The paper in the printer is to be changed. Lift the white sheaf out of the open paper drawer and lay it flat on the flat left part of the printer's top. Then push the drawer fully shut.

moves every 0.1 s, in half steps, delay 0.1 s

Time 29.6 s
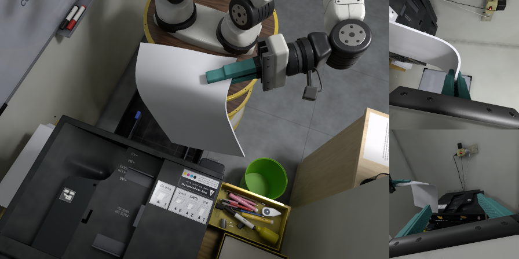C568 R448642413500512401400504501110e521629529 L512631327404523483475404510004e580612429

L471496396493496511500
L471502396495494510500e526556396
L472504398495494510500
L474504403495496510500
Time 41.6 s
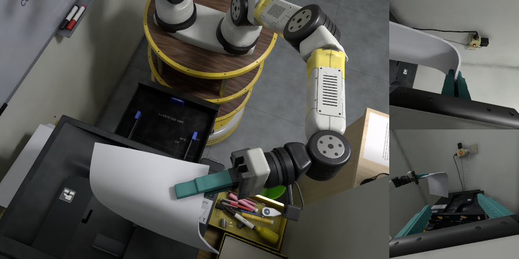C568 R448642413500512401400504501110e521629530 L498633273403507476489402515004e579646374

L514510504
L529524505499502503500
L541532509
L545534514
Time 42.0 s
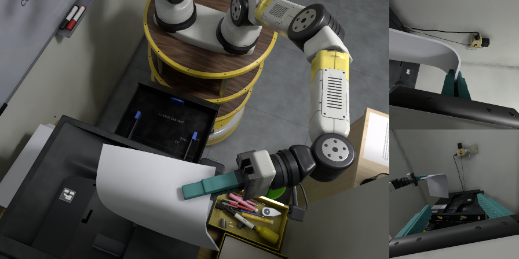C568 R448642413500512401400504501110e521629530 L502636273403506477490402515004e581646375

L548530528501500497500
L546526543503500495500
L546520554504502494500
L545522557504504492500
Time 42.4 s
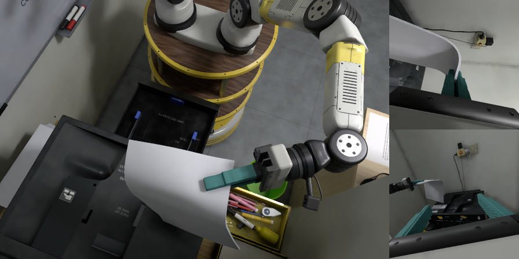C568 R448642413500512401400504501110e521629530 L513643280403509476487402514004e591642382

L544530561506506487500
L544536567508506485500
L543542570509508482500
L538550569510508480500
